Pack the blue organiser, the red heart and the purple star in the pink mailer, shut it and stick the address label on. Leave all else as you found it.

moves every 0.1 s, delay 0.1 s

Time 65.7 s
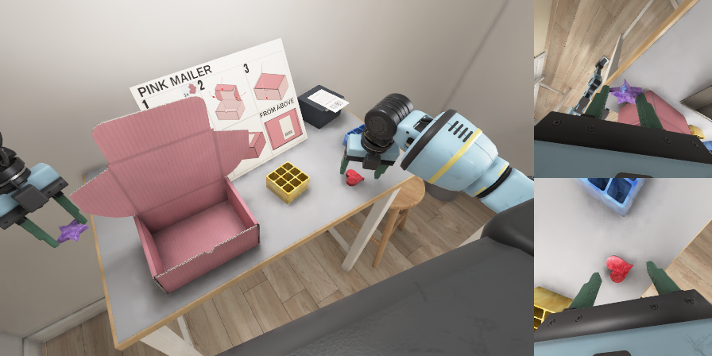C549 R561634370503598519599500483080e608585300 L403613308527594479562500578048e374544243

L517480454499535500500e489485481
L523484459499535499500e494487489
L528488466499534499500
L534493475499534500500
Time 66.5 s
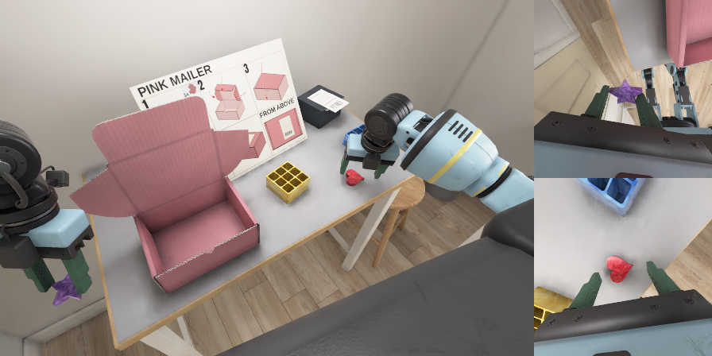C549 R561634370503598519599500483080e608585300 L428604285494594466599500484048e379539251

L541514534500530500500e545504545
L537516542500527499500e547508540
L531518545501524499500
L523526540501518500500
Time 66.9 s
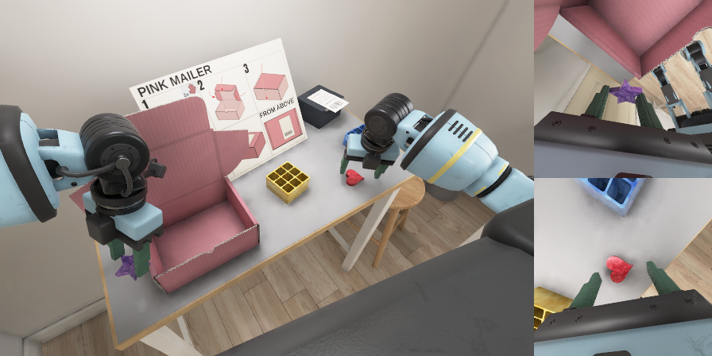C549 R561634370503598519599500483080e608585300 L445610300481594471582499443048e400542269

L516533531501512500500
L508540518501506500500
L502544506501502500500
L499538501
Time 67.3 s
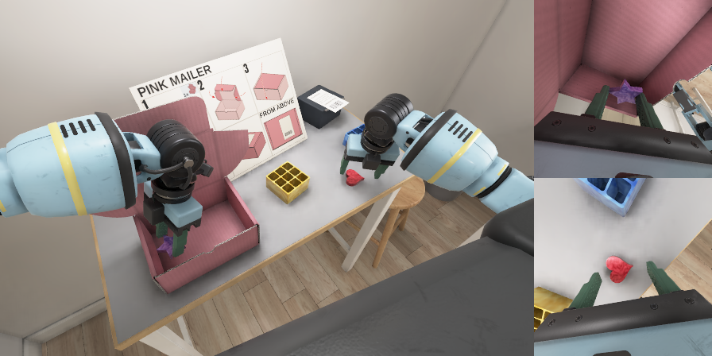C549 R561634369503598519599500483080e608585300 L451623311476594475572500430048e410549274

L499528500
L499520500
L499515499
L499508500
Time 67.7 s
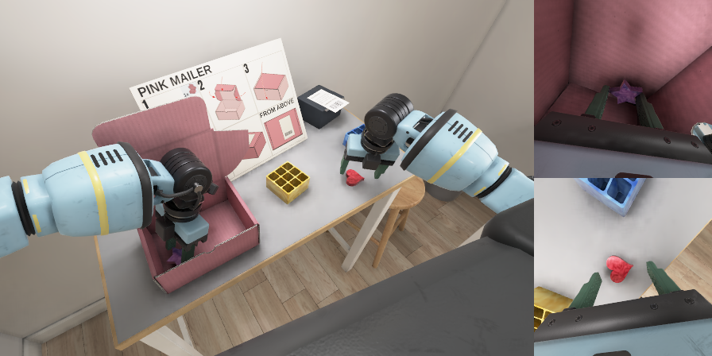C549 R561634370503598519599500483080e608585300 L451637311476594475572500430048e413558274

hold
L500502500
hold
L500500500
hold
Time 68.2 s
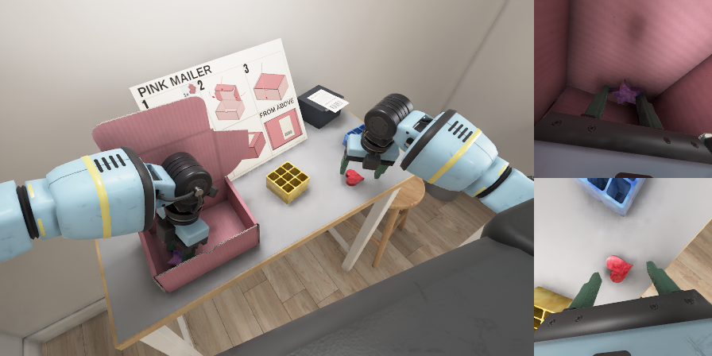C549 R561634369503598519599500483080e608585300 L451638311476594476572500430048e413558274

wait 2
L500500501500500500510
hold
L500500500
hold
